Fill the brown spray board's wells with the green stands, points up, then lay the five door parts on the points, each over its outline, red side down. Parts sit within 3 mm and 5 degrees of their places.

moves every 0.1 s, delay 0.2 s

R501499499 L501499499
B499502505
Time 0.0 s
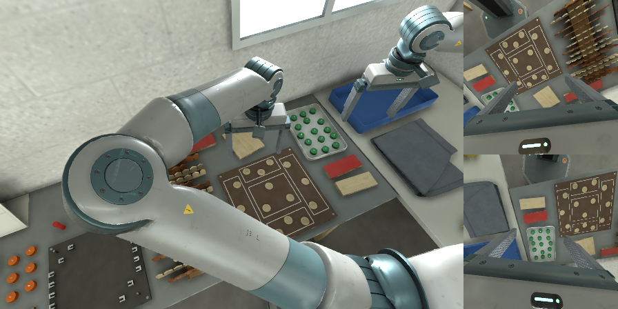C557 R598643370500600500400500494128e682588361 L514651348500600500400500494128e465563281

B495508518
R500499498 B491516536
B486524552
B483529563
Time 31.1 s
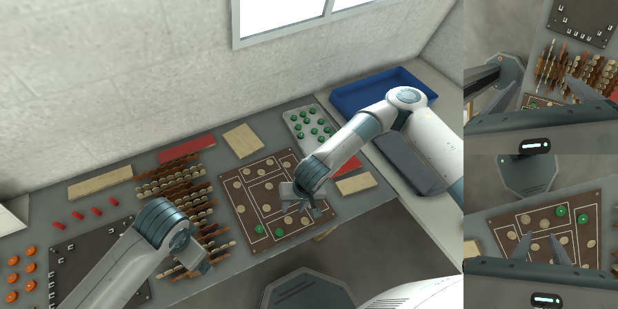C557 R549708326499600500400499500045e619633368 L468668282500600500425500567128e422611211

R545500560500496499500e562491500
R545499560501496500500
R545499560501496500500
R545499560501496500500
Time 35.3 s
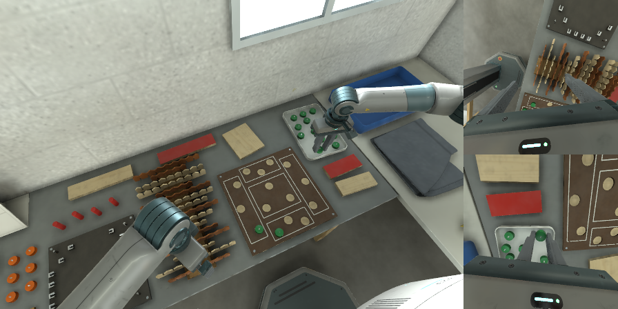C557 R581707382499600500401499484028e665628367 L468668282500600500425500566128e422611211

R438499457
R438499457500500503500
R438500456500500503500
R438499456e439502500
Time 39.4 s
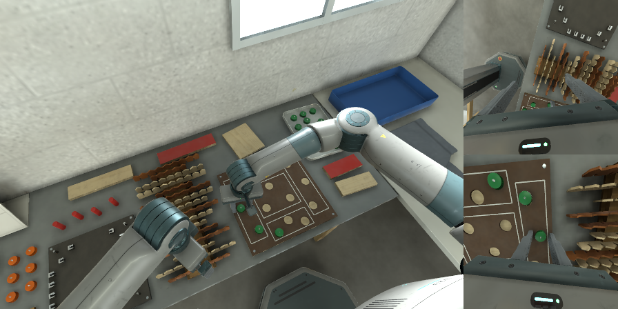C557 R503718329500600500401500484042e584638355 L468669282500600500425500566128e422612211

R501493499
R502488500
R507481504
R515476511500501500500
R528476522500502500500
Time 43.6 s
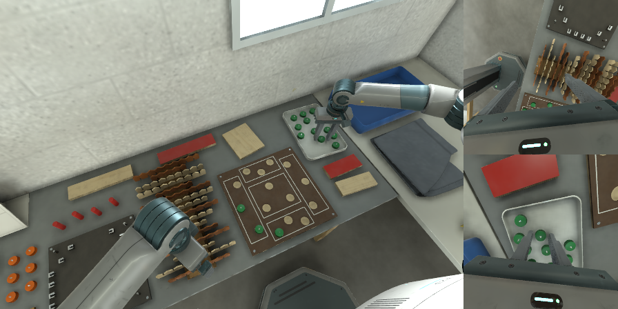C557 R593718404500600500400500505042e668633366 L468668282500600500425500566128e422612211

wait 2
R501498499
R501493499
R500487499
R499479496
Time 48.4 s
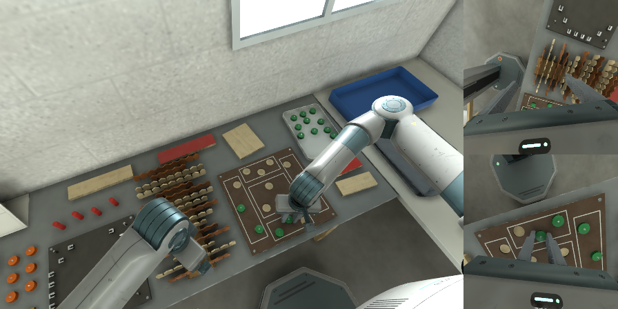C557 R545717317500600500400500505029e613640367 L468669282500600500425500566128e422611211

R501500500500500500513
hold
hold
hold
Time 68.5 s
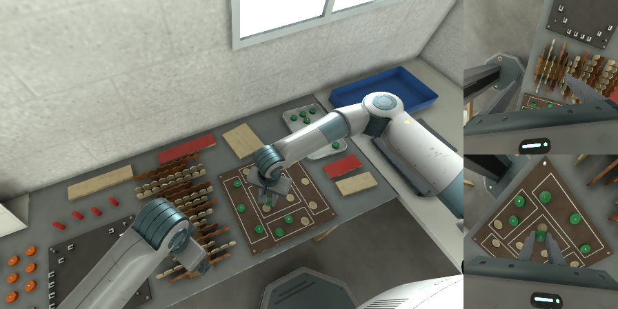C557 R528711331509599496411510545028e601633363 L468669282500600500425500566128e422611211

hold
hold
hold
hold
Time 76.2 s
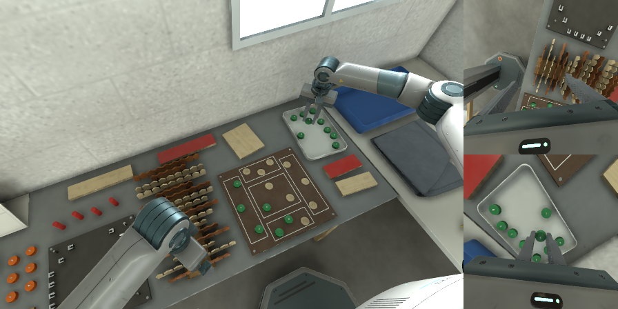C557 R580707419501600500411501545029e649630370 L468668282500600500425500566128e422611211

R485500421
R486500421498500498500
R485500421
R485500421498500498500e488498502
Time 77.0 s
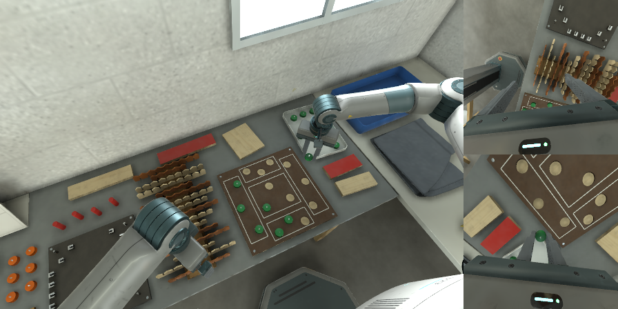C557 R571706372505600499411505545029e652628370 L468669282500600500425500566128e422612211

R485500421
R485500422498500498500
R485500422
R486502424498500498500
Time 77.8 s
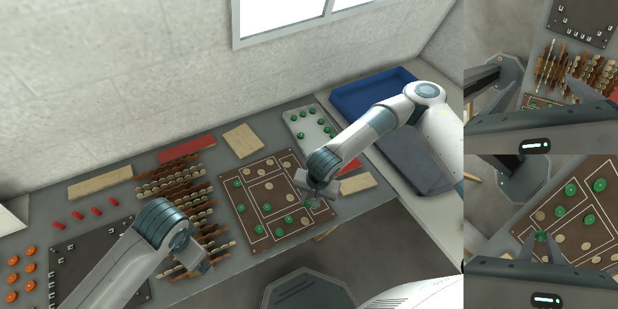C557 R562707325509600497411509545028e628630370 L468668282500600500425500566128e422612211

R500515491
R501511497
hold
R501503499
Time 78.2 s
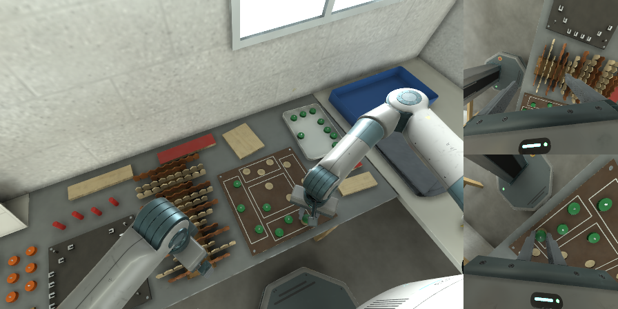C557 R560714316509599495411510545028e622636369 L468668282500600500425500566128e422611211

hold
hold
hold
R500500499
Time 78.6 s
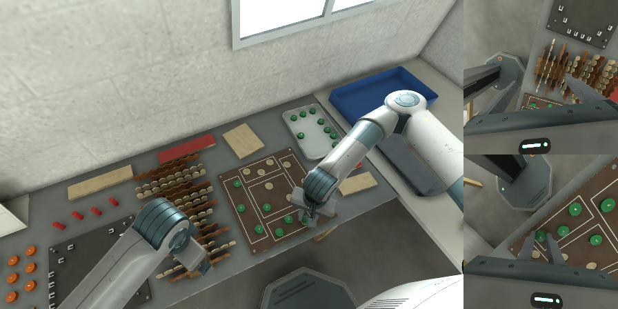C557 R560715316509599495411510545028e622637369 L468669282500600500425500566128e422612211

R500501499
R500503499
R500503500
R500503500501500502500
R500502500502500504500
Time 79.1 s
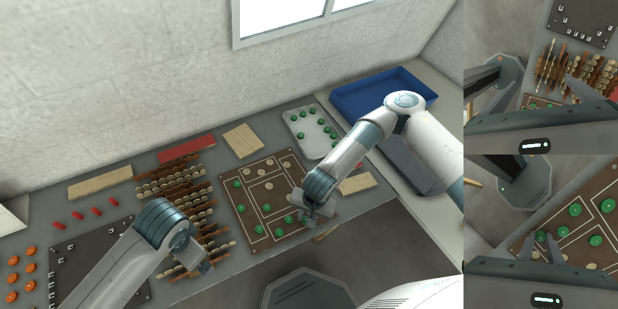C557 R560716316509599495411510545028e621637368 L468668282500600500425500566128e422612211

R501503500504500507500
R502503499504500508500
R502502499504500507500
hold
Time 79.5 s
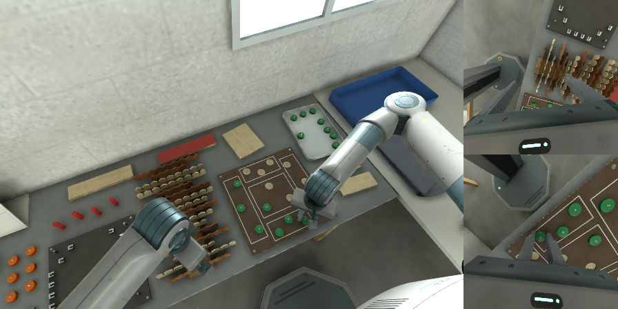C557 R560717316505600498411505545028e622638368 L468668282500600500425500566128e422612211

hold
hold
hold
hold
R501500500500500500514
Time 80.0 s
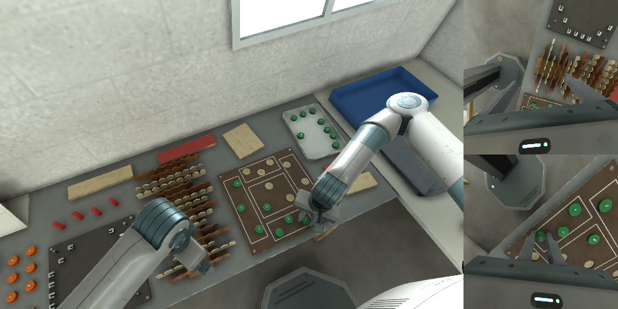C557 R560717316500600500411500545028e625639369 L468669282500600500425500566128e422612211

hold
hold
hold
R501497499
R501492499
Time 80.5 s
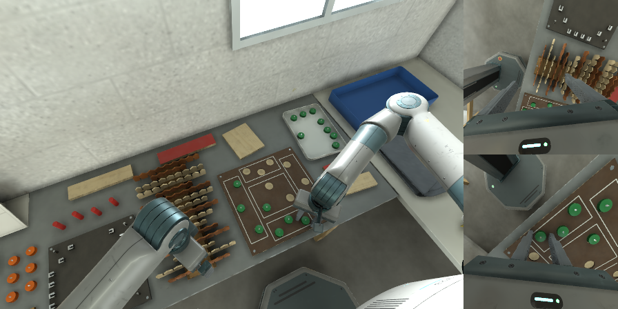C557 R560717316500600500411500545042e625639369 L468669282500600500425500566128e422612211

R502485503500501500500
R503478511500503500500
R505476525500506500500
R507478542500508500500
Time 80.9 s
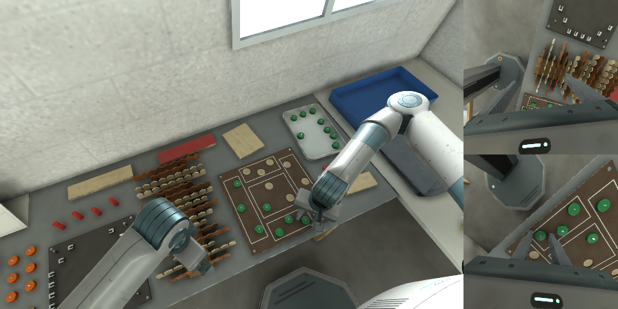C557 R560715316500600500411500545042e625638369 L468668282500600500425500566128e422612211

R510483558500510500500e541482503
R511489568500511501500e544486501
R512495573500511501500e544489500
R512497574500511500500e538494499
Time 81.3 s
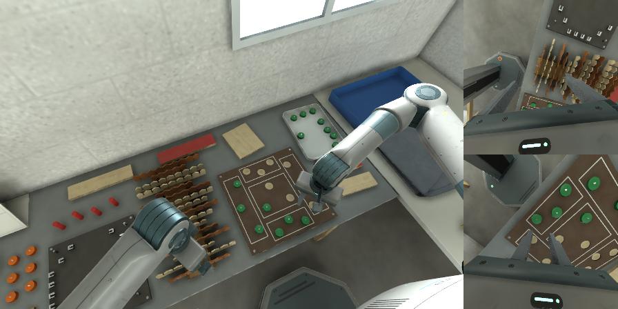C557 R561709329500600500415500552042e633632370 L468669282500600500425500566128e422612211

R513499575501512500500e532498498
R512499575501512500500e526498498
R512499575501512500500
R512499575501511500500
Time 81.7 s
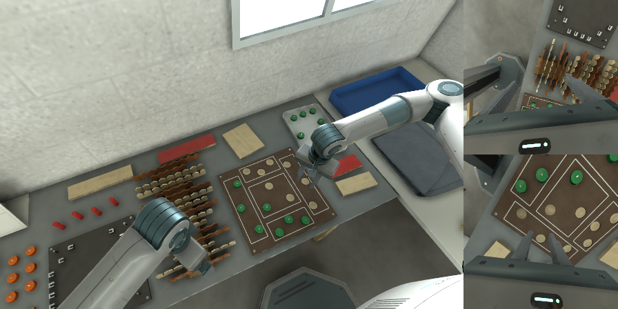C557 R564708352500600500422501563042e645630370 L468669282500600500425500566128e422612211

R512499575501511500500
R513499575501512501500
R513499575501512501500
R513499575501512501500
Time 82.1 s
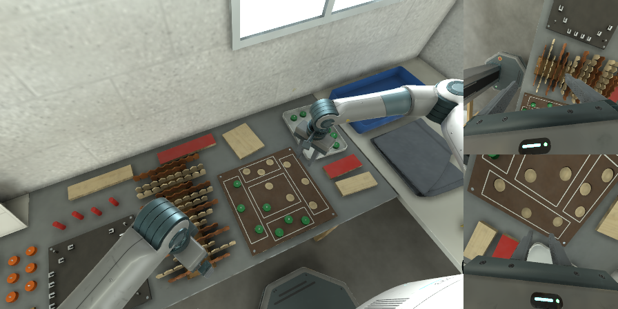C557 R567708375501600499430501572042e651629370 L468668282500600500425500566128e422612211

R512502571501511500500
R510505564501510500500
R508509550501508500500
R505512532
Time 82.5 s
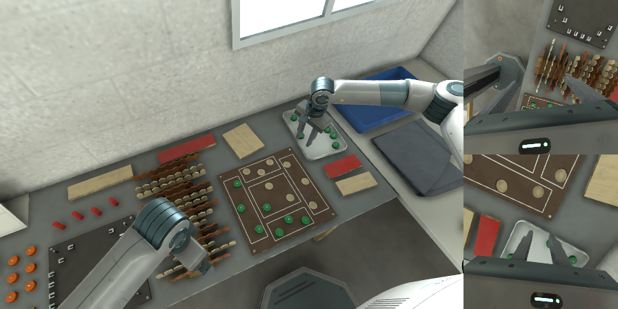C557 R571709401500600499441501581042e650630370 L468668282500600500425500566128e422612211

R503511517501503500500
R501508506
R501504502501501500500
R501501500
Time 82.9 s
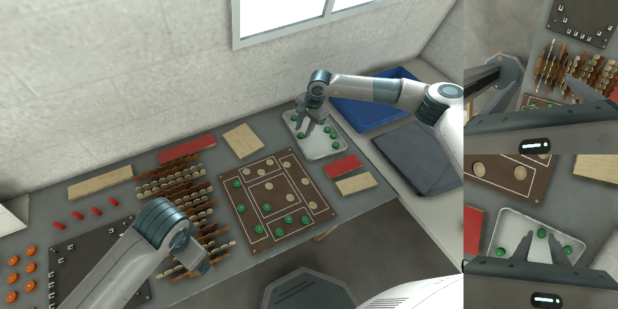C557 R572712409500600499445501583042e647632370 L468668282500600500425500566128e422612211

hold
hold
R501503499
R501506499
R501511499
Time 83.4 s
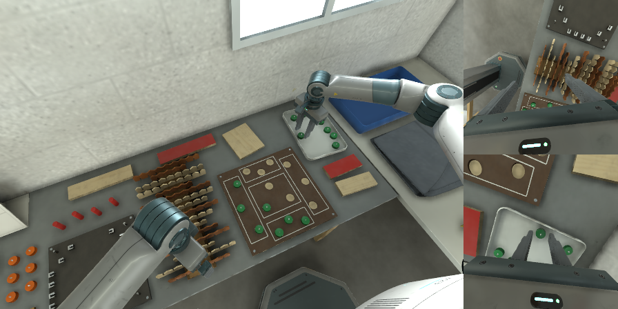C557 R572713410500600500445500584042e647633370 L468668282500600500425500566128e422612211

R501513499
R501512500
R501509500
hold
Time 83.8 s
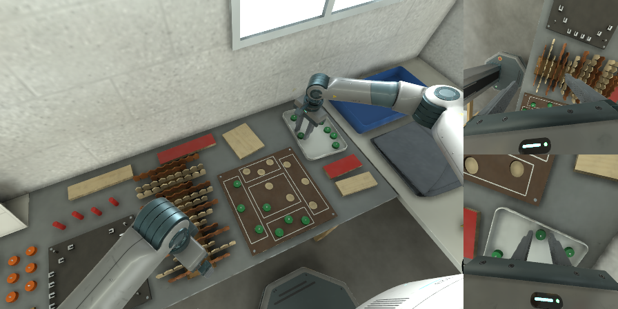C557 R572716410500600500445500584042e646635370 L468668282500600500425500566128e422612211

R501502499
hold
R501500499500500500476
R501499499
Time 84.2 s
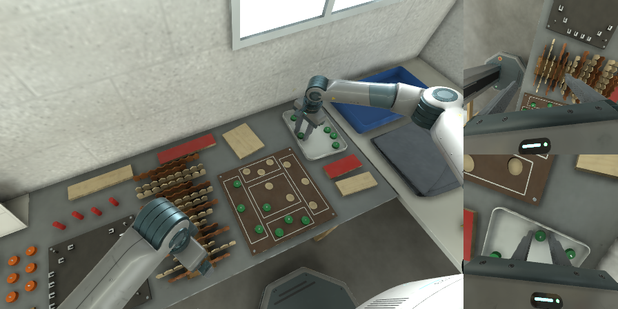C557 R572718410500600500445500584042e646636370 L468668282500600500425500566128e422612211

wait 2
R501498499
R501493499
R501487499
R498480497
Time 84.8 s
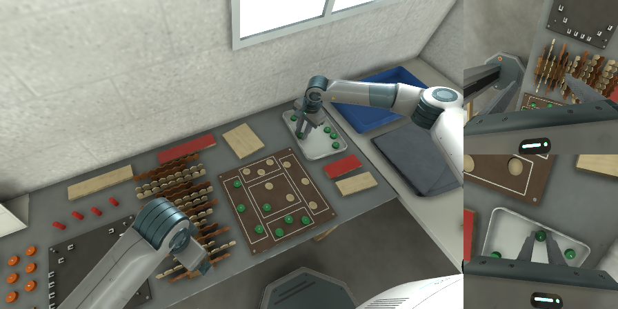C557 R572718410500600500445500584029e646636370 L468668282500600500425500566128e422612211

R493475494501500500500e496485501
R480473486501500501500e488484502
R467474477502500501500
R454481467502500501500
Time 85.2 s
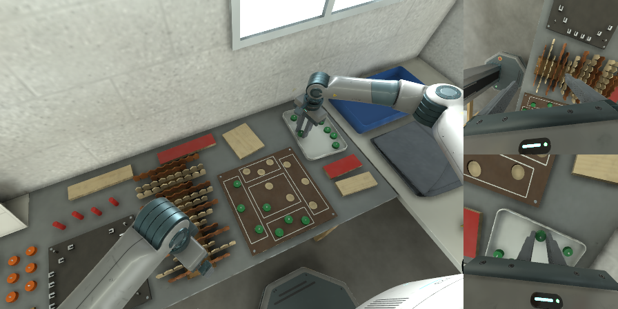C557 R571712409500600500445500584029e646633370 L468668282500600500425500566128e422612211

R445488462502500501500
R441494459502500502500
R439497458502500502500
R438498457502500502500
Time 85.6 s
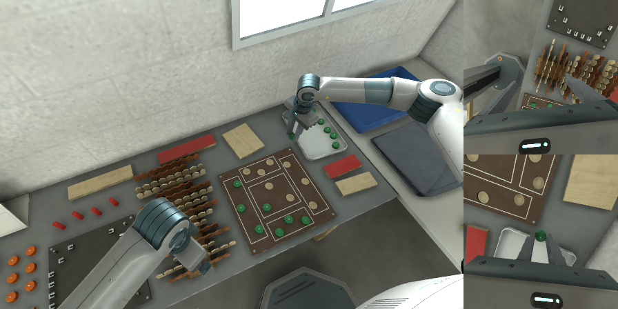C557 R557707399499600503445497584029e640629370 L468668282500600500425500566128e422612211

R438499457502500502500
R438499457502500502500
R439499458503500502500
R439501458503500502500
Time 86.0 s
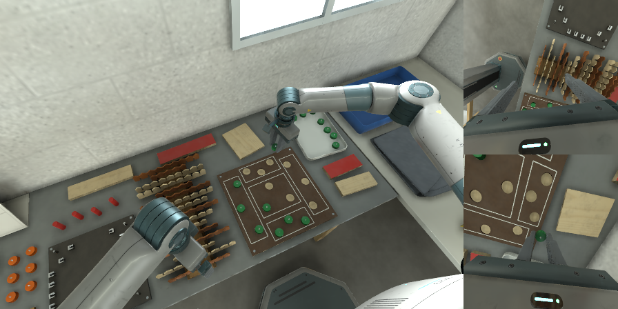C557 R538706386498600505445495584029e625629370 L468668282500600500425500566128e422612211

R441503459
R449511465502500502500
R460518472502500502500
R476521482
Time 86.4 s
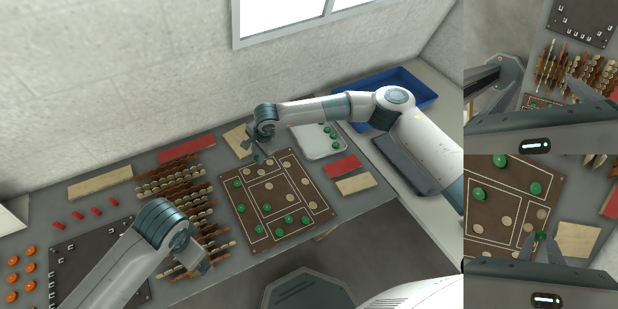C557 R519707373496600507446492584029e608630366 L468668282500600500425500566128e422612211

R488519490
R496514496
R499510498
hold
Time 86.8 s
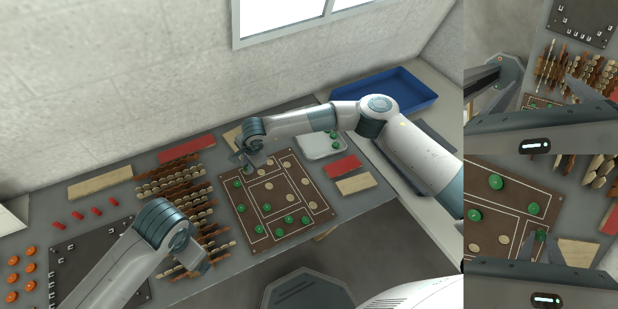C557 R511713368495599509446490583029e599633362 L468669282500600500425500566128e422612211

hold
hold
hold
R502500500
R502501500
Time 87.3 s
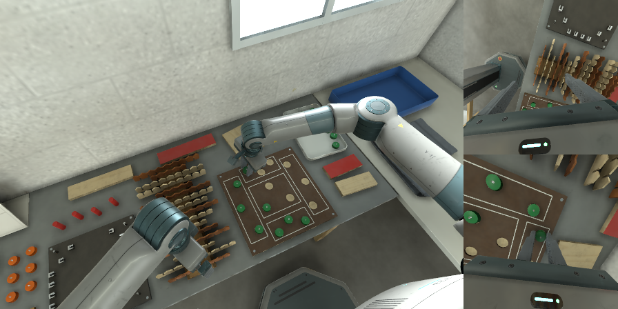C557 R510715367495599509446490583029e598635362 L468668282500600500425500566128e422612211

R501502500
R501503500
R501502499498500499500
R502502498496500498500
R502502498493500496500
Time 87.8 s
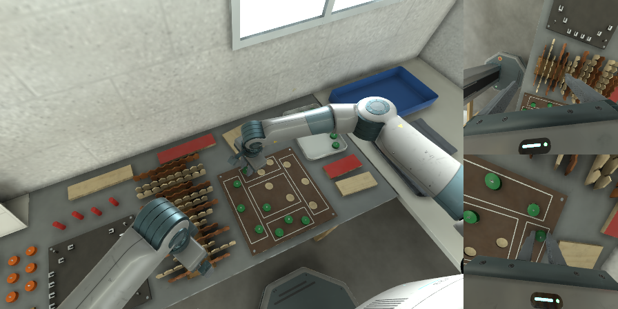C557 R510716368495599509446490583029e598636362 L468668282500600500425500566128e422612211

R501502499493500495500
R501502500494500496500
hold
hold
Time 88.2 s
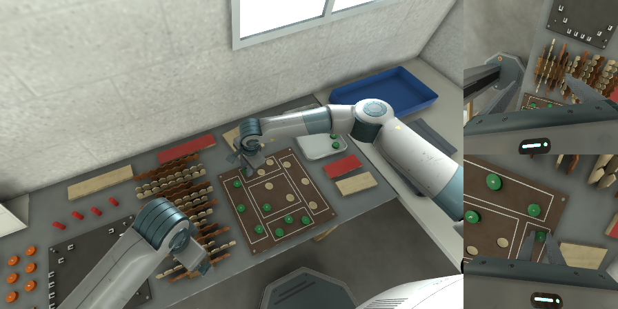C557 R510717367498600503446496584029e596637361 L468668282500600500425500566128e422612211

hold
hold
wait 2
R501499499500500500513
hold
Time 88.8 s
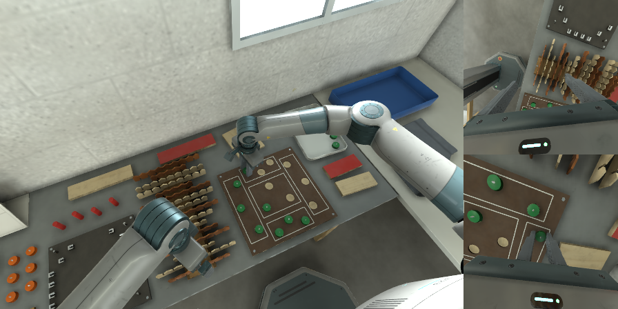C557 R510717368500600500445500584029e594637360 L468668282500600500425500566128e422612211

hold
hold
R502496499
R502491500
R505485502
